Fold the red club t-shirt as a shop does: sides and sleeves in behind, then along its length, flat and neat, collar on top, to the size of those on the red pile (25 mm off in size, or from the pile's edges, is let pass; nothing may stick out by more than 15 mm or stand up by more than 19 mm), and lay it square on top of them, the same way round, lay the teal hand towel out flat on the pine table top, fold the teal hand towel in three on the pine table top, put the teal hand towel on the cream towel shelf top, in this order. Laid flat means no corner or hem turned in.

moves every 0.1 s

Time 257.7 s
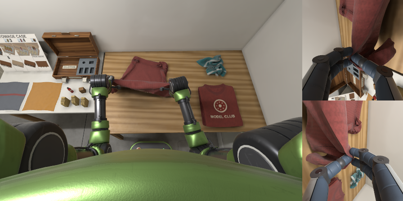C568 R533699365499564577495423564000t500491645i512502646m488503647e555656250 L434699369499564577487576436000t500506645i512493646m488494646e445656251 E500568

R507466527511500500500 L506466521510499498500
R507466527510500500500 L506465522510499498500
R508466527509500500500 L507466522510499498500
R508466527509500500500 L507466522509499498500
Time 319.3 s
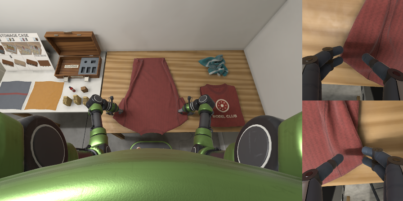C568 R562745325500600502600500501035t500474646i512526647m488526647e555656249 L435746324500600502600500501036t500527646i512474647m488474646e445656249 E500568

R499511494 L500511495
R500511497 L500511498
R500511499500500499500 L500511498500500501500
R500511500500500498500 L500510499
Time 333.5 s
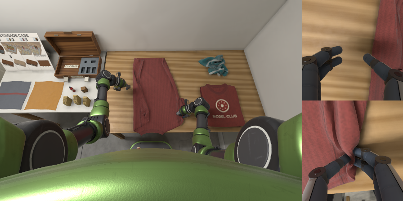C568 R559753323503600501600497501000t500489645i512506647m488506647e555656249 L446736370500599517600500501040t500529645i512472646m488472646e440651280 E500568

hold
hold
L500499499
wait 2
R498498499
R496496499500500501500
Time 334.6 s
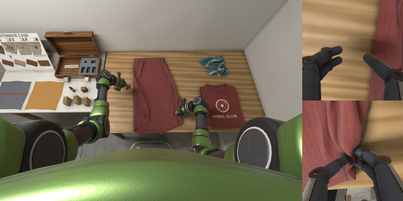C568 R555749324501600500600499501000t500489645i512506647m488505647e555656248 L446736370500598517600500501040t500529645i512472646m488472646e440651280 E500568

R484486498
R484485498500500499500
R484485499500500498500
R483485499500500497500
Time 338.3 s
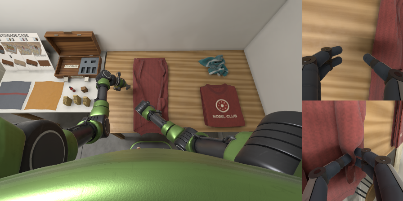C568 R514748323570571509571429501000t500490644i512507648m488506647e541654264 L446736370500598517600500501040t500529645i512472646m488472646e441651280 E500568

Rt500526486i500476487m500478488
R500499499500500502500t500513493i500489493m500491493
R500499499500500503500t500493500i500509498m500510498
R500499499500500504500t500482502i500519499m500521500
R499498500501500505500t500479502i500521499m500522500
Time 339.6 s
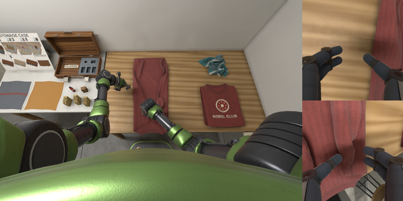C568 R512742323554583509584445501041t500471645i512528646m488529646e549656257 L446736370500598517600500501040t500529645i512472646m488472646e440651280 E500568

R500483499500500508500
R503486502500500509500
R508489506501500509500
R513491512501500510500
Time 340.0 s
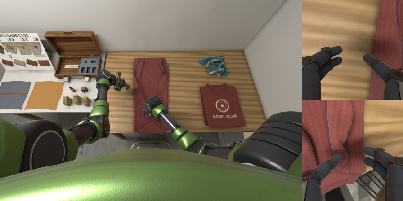C568 R513737324545589510589455501041t500471645i512528646m488529646e553656253 L446736370500598517600500501040t500529645i512472646m488472646e440651280 E500568

R518492518502499511500
R522492523502499512500
R525492527502499512500
R528493530502499511500
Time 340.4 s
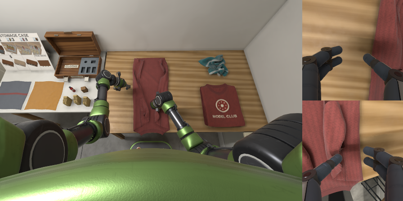C568 R520735333531594511595468501041t500471645i512528646m488529646e555656250 L446736370500598517600500501040t500529645i512472646m488472646e440651280 E500568

R529494532502499511500
R529496533502500510500
R528497532502500510500
R527498531502500509500
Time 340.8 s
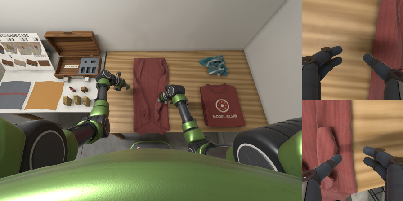C568 R530734344519597513598481501041t500471645i512528646m488529646e554656254 L446736370500598517600500501040t500529645i512472646m488472646e440651280 E500568

R525499530502500509500
R525500531502500508500
R524501531502500507500
R525501533502500507500
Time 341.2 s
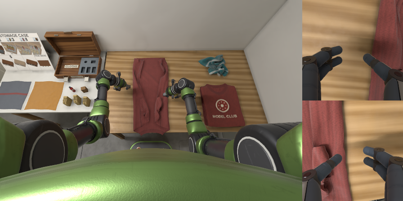C568 R538734356509598516600491501041t500471645i512528646m488529646e554656262 L446736370500598517600500501040t500529645i512472646m488472646e440651280 E500568

R524502533502500506500
R523503532502500506500
R521503530501500505500
R518503524501500504500
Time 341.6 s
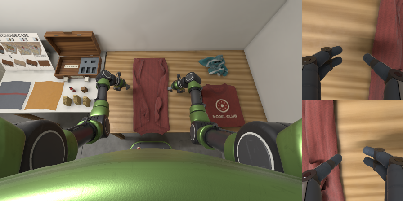C568 R545735366502599517600498501041t500471645i512528646m488529646e557653274 L446736370500598517600500501040t500529645i512472646m488472646e440651279 E500568

R513502518
R507501509
R503499504
hold
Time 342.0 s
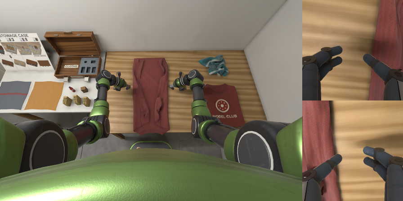C568 R548736371500598517600500501041t500471645i512528646m488529646e558651280 L446736370500598517600500501040t500529645i512472646m488472646e440651279 E500568

hold
hold
R496499495500500502500t500491500i500509500m500509500
R491498490499500504500t500483500i500517500m500517500
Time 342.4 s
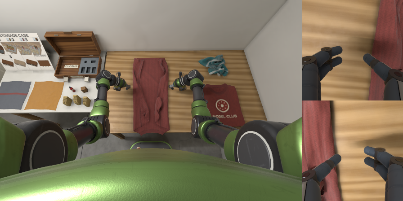C568 R548736370499598517600501501049t500466645i512532646m488533646e558651280 L446736370500598517600500501040t500529645i512472646m488472646e440651279 E500568

R485498482499500507500t500482500i500518500m500518500
R481497477498499508500m500512500
R477497473498499510500
R475497472498499511500
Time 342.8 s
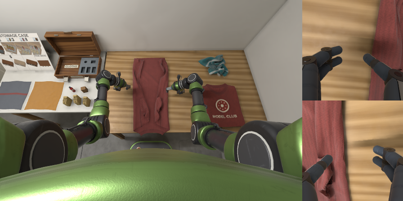C568 R541735363489598515599511501079t500452645i512547646m488547647e557653274 L446736370500598517600500501040t500529645i512472646m488472646e440651279 E500568

R475498472497500511500
R476498474497500510500
R477499475497500510500
R478500477498499510500
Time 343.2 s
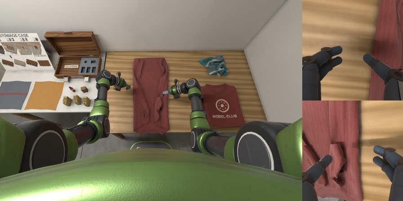C568 R532735353477597512597523501079t500451645i512547646m488547647e556655267 L446736370500598517600500501040t500529645i512472646m488472646e440651280 E500568

R479502479497499510500
R479504480497499509500
R480507481497499509500
R480510483497499509500
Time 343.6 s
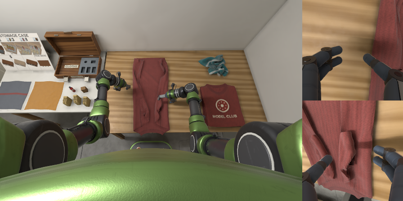C568 R524736347466594508594534501079t500451645i512547646m488547647e556655263 L446736370500598517600500501040t500529645i512472646m488472646e440651280 E500568

R482512485497499508500
R484513488498499506500
R487513492499499504500
R490514494
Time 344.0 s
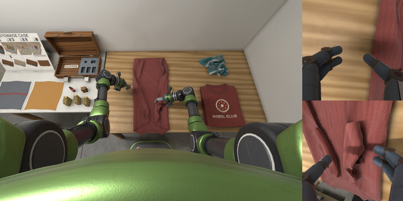C568 R519741343460591505591540501079t500451645i512547646m488547647e556655264 L446736370500598517600500501040t500529645i512472646m488472646e440651280 E500568

R492513496
R494513497
R493509498
R492505499
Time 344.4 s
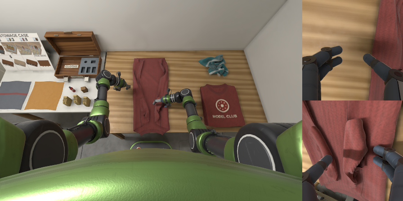C568 R516745342459591505591541501079t500451645i512547646m488547647e555655267 L446736370500598517600500501040t500529645i512472646m488472646e440651280 E500568

R490502499
R488500499
R487500499
R486499499
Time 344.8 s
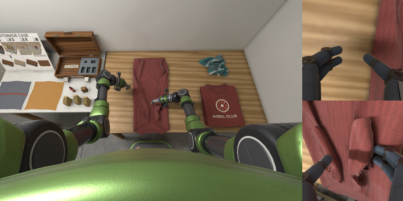C568 R512746342460591505591540501079t500451645i512547646m488547647e554655267 L446736370500598517600500501040t500529645i512472646m488472646e440651280 E500568

R486499499
R486498499
R487495499
R487491498
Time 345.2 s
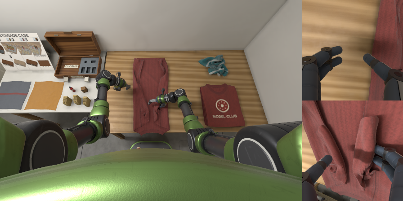C568 R507745342460591505591540501079t500451645i512547646m488547647e554655267 L446736370500598517600500501040t500529645i512472646m488472646e440651280 E500568

R487488497
R487487498
R487487497
R486488497
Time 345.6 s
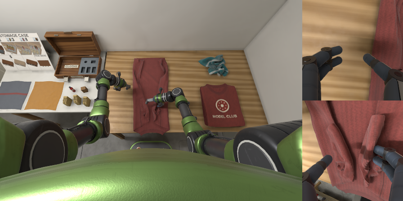C568 R502741342460591505592540501079t500451645i512547646m488547647e553655264 L446736370500598517600500501040t500529645i512472646m488472646e440651280 E500568

R486489498
R485490499
R486492498
R485494498
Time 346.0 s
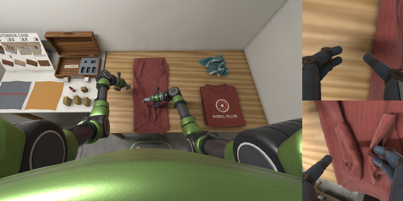C568 R497738341460591505592540501079t500451645i512547646m488547647e553655263 L446736370500598517600500501040t500529645i512472646m488472646e440651280 E500568

R484498498
R483500498
R484502498
R485502498
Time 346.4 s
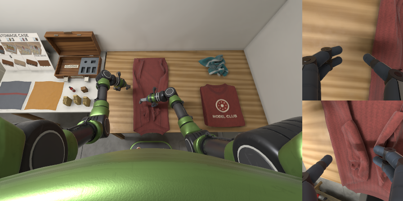C568 R491738341460591505591540501079t500451645i512547646m488547647e551655264 L446736370500598517600500501040t500529645i512472646m488472646e440651280 E500568

R487501498
R489499498
R492495497500500498500
R493490497500500496500
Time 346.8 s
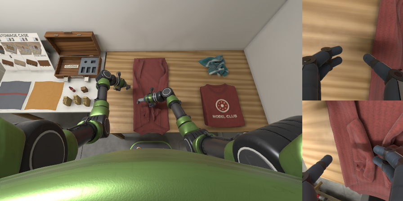C568 R487737340461592505592539501079t500451645i512548646m488547647e551655264 L446736370500598517600500501040t500529645i512472646m488472646e440651280 E500568

R494486497500500494500
R495484498500500494500
R497485499500500494500
R498488499
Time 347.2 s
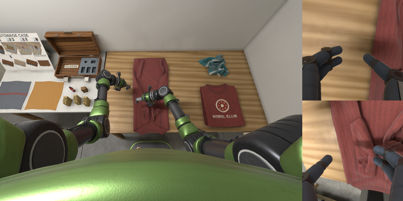C568 R486732340468595505595532501079t500451645i512548646m488547647e551655262 L446736370500598517600500501040t500529645i512472646m488472646e440651280 E500568

R499493499500500497500
hold
hold
hold
R504499498t500504500i500495500m500496500 L501499495t500496500i500504500m500504500
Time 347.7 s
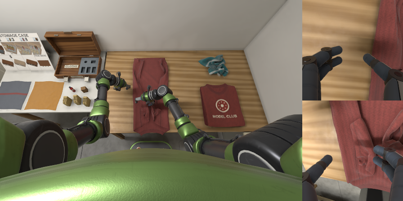C568 R486731340470595505595530501079t500451645i512548646m488547647e551655262 L446736370500598517600500501040t500529645i512472646m488472646e440651280 E500568

R509499497500500499500t500512500i500488500m500488500 L503499490t500488500i500511500m500512500
R515500496500500498500t500512500i500488500m500488500 L505500483499500500500t500488500i500511500
R519500495500500497500t500512500i500488500m500488500 L507500478498500500500t500488500i500511500m500512500
R522500493500500497500t500512500i500488500m500488500 L508499474498500500500t500497499i500502499m500502499
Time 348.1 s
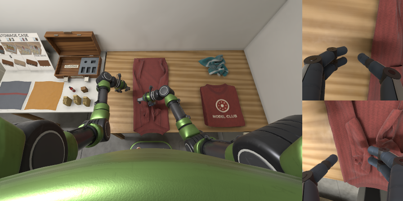C568 R490731339471596505596529501055t500463645i512536646m488536647e552656259 L447736366500599516600500501017t500517645i512483646m488484647e441653275 E500568

R524501492500500496500t500512500i500488500m500488500 L509500471497500500500t500489495i500509497m500509497
R525502490500500496500t500512500i500488500m500488500 L510500470t500496500i500504500m500504500
R525502490500500496500t500512500i500488500m500488500 L511500470497500500500t500498501i500502501m500502501
R524503489500500495500t500512500i500488500m500488500 L511500470i500501502m500500502
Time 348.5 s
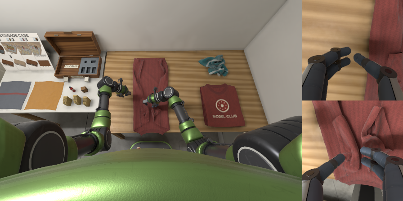C568 R498732336476597505597524501026t500478646i512521647m488522647e554656255 L451736356500599513600500501005t500511644i512488646m488489646e443655266 E500568

R523503489500500495500t500506500i500495500m500495500 L511500470497500500500t500493497i500506498m500506498
R522503488500500495500t500508497i500494498m500494498 L511501470t500500501i500502500m500501500
R521503487499500496500t500503500i500497500m500496500 L511501470497500500500t500494498i500505498m500505498
R521504487499500495500t500507497i500495498m500494498 L512501470t500504502i500498501m500498501
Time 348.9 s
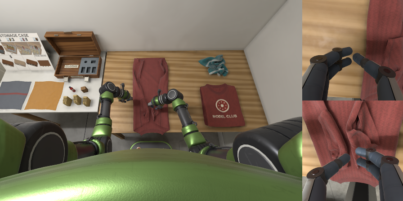C568 R506733333481598504598519501009t500488644i512513646m488514646e555656250 L454737345499599510600500501000t500509644i512491645m488492646e444656257 E500568

R520504486499500495500t500515493i500488495m500488495 L512501471497500500500
R519504486500500495500t500499500i500500501m500499500 L513502471
R518504485499500495500t500505498i500495499m500495499 L513502472497500499500
R517505483499500495500t500493505i500504503m500504503 L514502471497500499500
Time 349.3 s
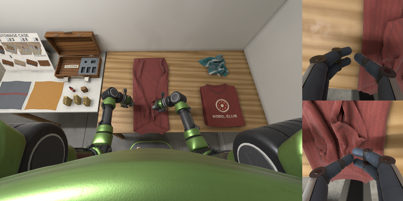C568 R513735328487599504599513501000t500493642i512508645m488508644e556656246 L459737335500600507600500501005t500512645i512490646m488490646e445656248 E500568

R517505481499500494500t500501500i500498499m500499500 L515502471497500500500
R517506479499500494500t500494503i500503502m500504502 L516503470497500500500
R516507479499500494500 L517503471497500500500
R515508478498500494500 L517504472497500500500
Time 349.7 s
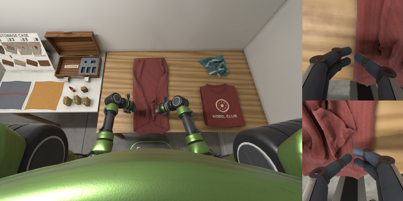C568 R520737321494600502600506501003t500490645i512510646m488510646e557656240 L464738325500600503600500501005t500512645i512490646m488490646e445656241 E500568

R514509479498500495500 L517506472497500500500
R513510480499500495500 L515507474
R512511482 L513508475
R510512485500500498500 L510509479499500499500
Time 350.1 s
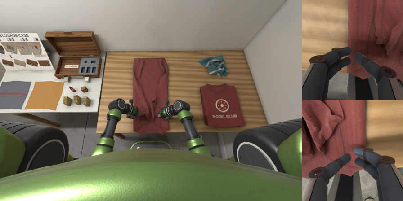C568 R524741315499600501600501501005t500488645i512510647m488511646e558655235 L470741316499600501600501501005t500512645i512490646m488490646e443655235 E500568

R508513488 L508512481
R506513491 L505513486
R504511494 L503512490
R502507497 L502508495
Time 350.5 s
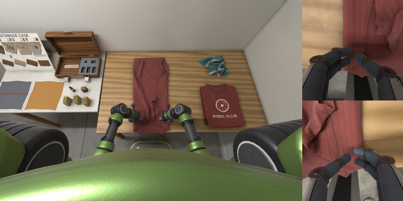C568 R527745311500600501600500501005t500488645i512510647m488511646e558655233 L472745311500600500600500501005t500512645i512490646m488490646e442655233 E500568

hold
L500500499
hold
hold
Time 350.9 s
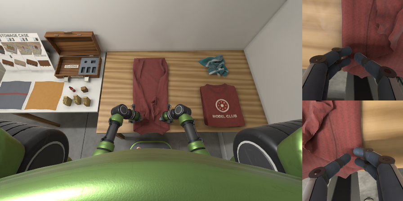C568 R527746311500600500600500501005t500488645i512510647m488511646e558655233 L472746310500600500600500501005t500512645i512490646m488490646e442655233 E500568

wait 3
R500499500
hold
hold
R500502500 L501502500
R499505500500500499500 L501505500500500501500
R498509500 L502509500
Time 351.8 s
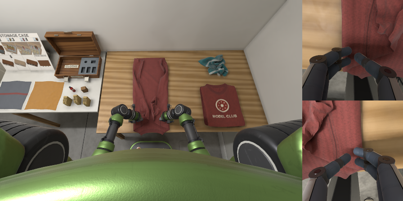C568 R527747312500600501600500501005t500488645i512510647m488511646e558655234 L473747311500600500600500501005t500512645i512490646m488490646e442655233 E500568

R497512500500500498500 L502512500500500502500
R497513500500500498500 L502513500500500502500
R497513501 L502513500501500502500
R497511500500500499500 L502511500
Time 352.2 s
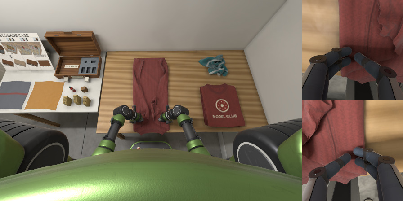C568 R526751312503600500600497501005t500488645i512510647m488511646e558655237 L473751311498600500600502501005t500512645i512490646m488490646e442655235 E500568

R498509499500500499500 L501509500500500501500
hold
hold
Lm500499500
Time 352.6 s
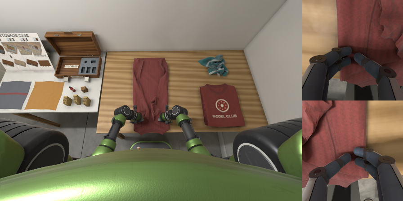C568 R526753312504600500600496501005t500488645i512510647m488511646e558655238 L473753311497600500600503501004t500511645i512489646m488490646e442655237 E500568

hold
Li500500501m500499501
hold
Lt500501501m500499501
Rt500500501
hold
R500502498 L500502498
R500502496m500499500 L500502496t500502501m500498501
R500502493t500499500 L500502493
R500502490 L500502490
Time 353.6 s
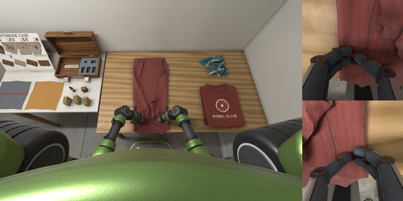C568 R526753311503600501600497501004t500489646i512510647m488510646e558655237 L474753311497600500600503501004t500511646i512490647m488490647e442655236 E500568

R500502487i500501500 L500502488m500498500
R500502486t500498501m500500501 L500502487i500499500
R500501487m500501501 L499502487
R501501488 L499502488
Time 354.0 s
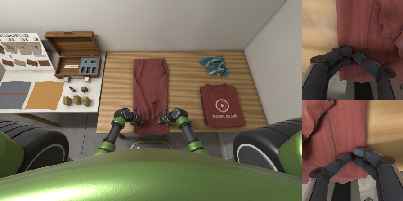C568 R525753308503600501600497501004t500488646i512510646m488510647e559655234 L474753308497600500600503501005t500511646i512489647m488489646e441655233 E500568

R501502487 L499502488
R501502487 L500502488
R500502487t500499500i500501501m500502501 L500502488t500503501
R500502488 L500501488
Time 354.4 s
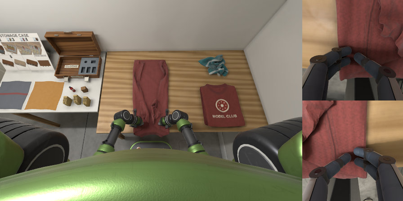C568 R526753304503600501600497501005t500488646i512511646m488510647e560654231 L474753304497600500600503501005t500511646i512489647m488489646e440654231 E500568

R500502487 L500501488
R501502488 L500502488m500499501
R501502489 L500502490
R501502491m500502500 L499502492
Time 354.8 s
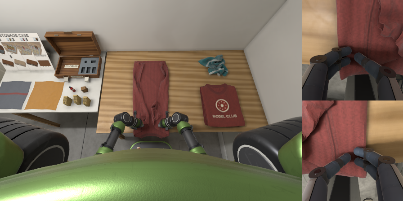C568 R526753301503600501600497501005t500488646i512511647m488510647e561654229 L474753301497600500600503501005t500512646i512489647m488489647e439654228 E500568

L499502494
L499501496t500503500
R500498497 L499498497
R500494497m500502501 L499493497
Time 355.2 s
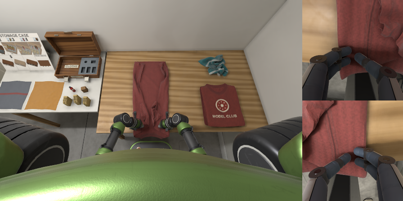C568 R526753300503600501600497501006t500488646i512511647m488511646e562653228 L474753300497600500600503501006t500513645i512489647m488489647e439653227 E500568

R500488498 L500488498
R500483499m500501500 L500483499t500499500
R500479499t500501500i500499500m500499500 L500480500t500498500m500501500
R500478499 L500478499
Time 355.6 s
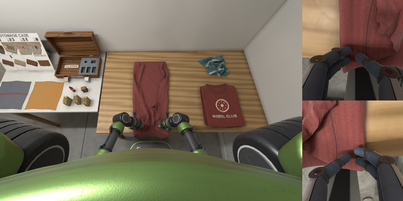C568 R526748300503600500600497501007t500488646i512511647m488512647e562653225 L474748300497600500600503501007t500513645i512489647m488488647e438653225 E500568

R500479499 L500479499m500501499
R500482500 L500482499t500499500
R501489500 L500489500
hold
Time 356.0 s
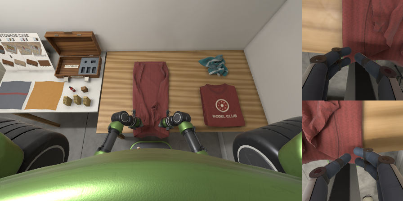C568 R526741300503600500600497501005t500488646i512510647m488511647e563652223 L474741300497600500600503501005t500512645i512489647m488490646e437652222 E500568

hold
L500499500
hold
R500499500t500496500i500504500m500503500 L500499500t500504500i500496500m500495500
R500496505501500500500t500488500i500512500m500512500 L500497505501500500500t500513500i500488500m500487500
